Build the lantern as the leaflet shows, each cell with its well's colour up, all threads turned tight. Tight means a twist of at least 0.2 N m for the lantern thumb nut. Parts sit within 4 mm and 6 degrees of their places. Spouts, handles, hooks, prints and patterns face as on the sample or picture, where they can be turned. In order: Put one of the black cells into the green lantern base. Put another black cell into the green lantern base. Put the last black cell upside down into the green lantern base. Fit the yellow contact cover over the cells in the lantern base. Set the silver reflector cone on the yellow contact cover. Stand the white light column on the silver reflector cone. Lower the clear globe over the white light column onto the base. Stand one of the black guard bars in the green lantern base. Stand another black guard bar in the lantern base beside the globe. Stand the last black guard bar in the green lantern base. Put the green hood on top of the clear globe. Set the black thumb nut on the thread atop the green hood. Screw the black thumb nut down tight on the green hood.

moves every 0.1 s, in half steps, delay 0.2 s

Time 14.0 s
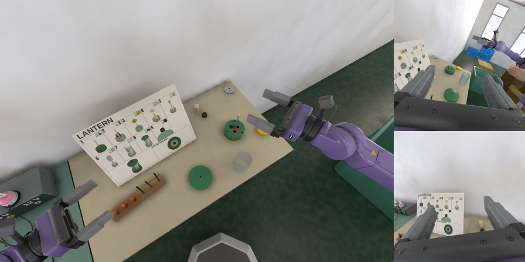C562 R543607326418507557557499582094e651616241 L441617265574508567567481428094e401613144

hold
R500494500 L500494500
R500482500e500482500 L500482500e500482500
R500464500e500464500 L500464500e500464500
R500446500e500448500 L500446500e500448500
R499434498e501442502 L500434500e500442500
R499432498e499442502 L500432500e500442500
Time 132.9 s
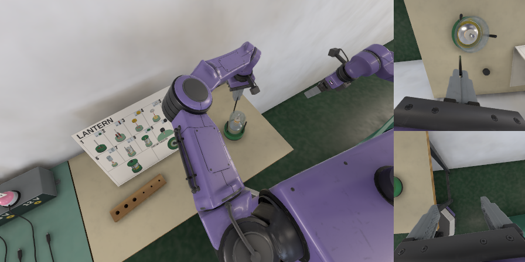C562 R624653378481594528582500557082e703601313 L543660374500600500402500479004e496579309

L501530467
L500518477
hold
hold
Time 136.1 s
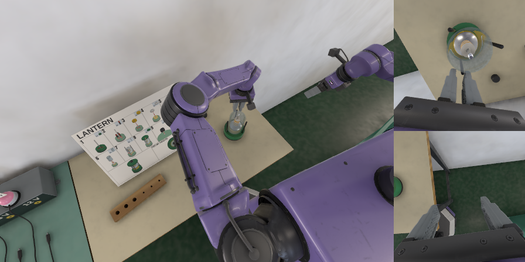C562 R624653378481594528582500557082e703601313 L545672368500600502400500495016e494584309

R423524450488536503500 L456440476495472497500
R405530438486544504468 L436476455495460497500
R395534433485548504500 L424506442497452497500
R394534429485550504500 L419520437497450497534
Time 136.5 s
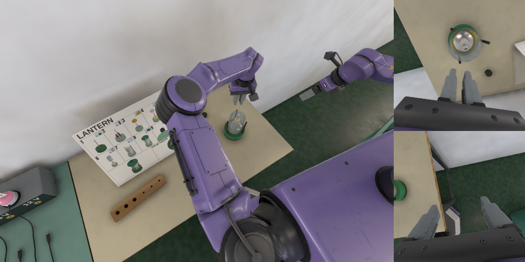C562 R618655374483595527588503548082e701598319 L542659368500600500401500489016e491577307

R394534429483550505500 L420526434497448497500
R396534428483550505500 L420528434497448497500
R396534428483550505500e369474605 L422528432497448497500
R394534427483550505500 L422530432497448497500
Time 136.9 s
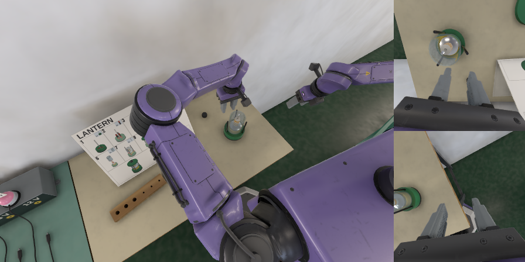C562 R602660364487597523597507523050e689588338 L530661359502600499407502464049e479576299

R394534427483550505500 L424530431497448495500
R393534425485550506500 L428528430497448495500
R393534425485550506500 L431528427497448497500
R393534423483552507500 L435528426497448497500
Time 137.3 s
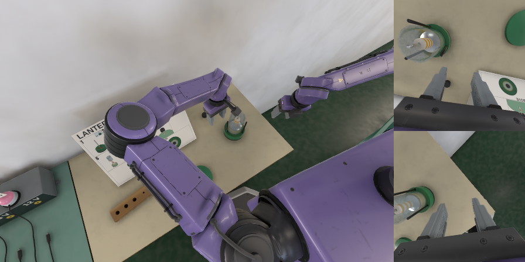C562 R586666353491598517599510496050e669584354 L518665349505600499421503439050e467577289

R394534423483552505500 L436528424497448497500
R394534423483552505500 L440528423497448497500
R394534423483550505500 L442528422497448497500
R394534423483550507500 L445530419497448497500
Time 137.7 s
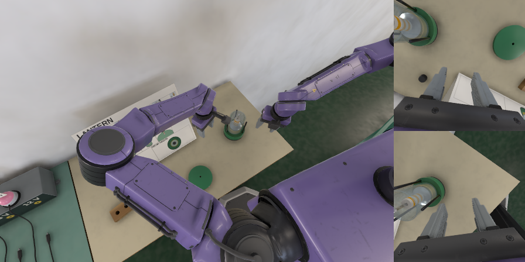C562 R569671341493599511594510469050e647589362 L507670337507600499441504419050e458579276

R394534423483550507500 L449528418497448497500
R396534422485552506500 L453528417497450497500
R396534422485552504500 L457528416497450497500
R394534423485552504500 L458528414497448497500
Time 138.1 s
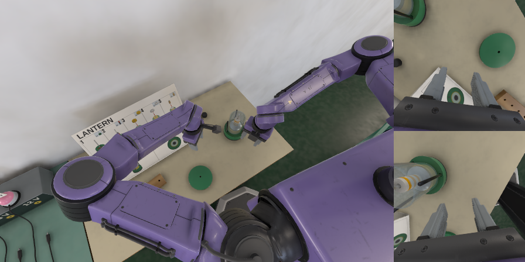C562 R552677329493600504582509444050e629599363 L498674325509600501467504406050e452582262

R394534423483550505500 L462530411497448497500
R393542425485548506500 L462528411497448497500
R395554427487544506500 L464528410497448497500
R404562437491534505500 L466528412497448497500
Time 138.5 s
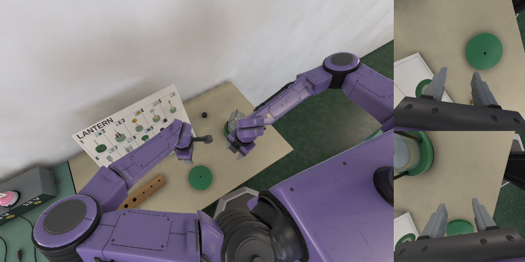C562 R536682317491600498564504423050e612609358 L491679312511599502494503400050e449587245

R425564452 L466530412497448497500
R449552472497510503500 L471538417497450497500
R474534488 L483550422497452497500
L500558444498460499500
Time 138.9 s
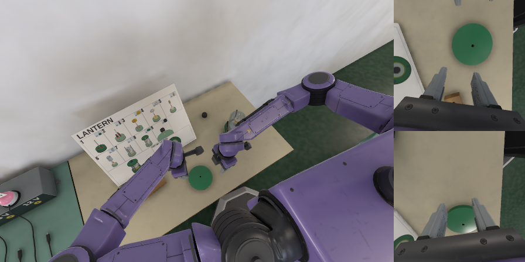C562 R520691306489599494547500412050e599619349 L485683298512599504522502403050e450595224

L518560474
L524548496
L520532505500496500500
hold
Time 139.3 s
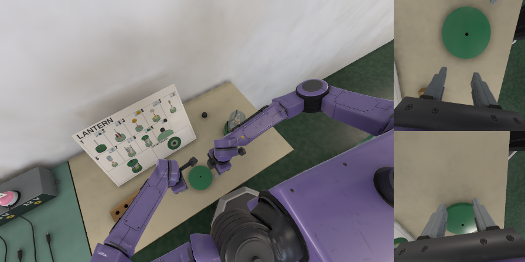C562 R517695304488599494546500411050e596622346 L484691288512599506544500410050e455600213

hold
hold
hold
hold
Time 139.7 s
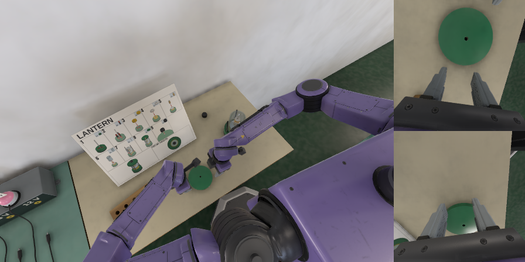C562 R517695305487599493546500411050e597622346 L486696289512599506546500411050e452598218

R501494510502490499500 L496498501502490499500
R503486520502480499500 L494496502504480499500
R506476531504468499500 L492492500505466497500
R508470537504460499460 L489490499507458496500
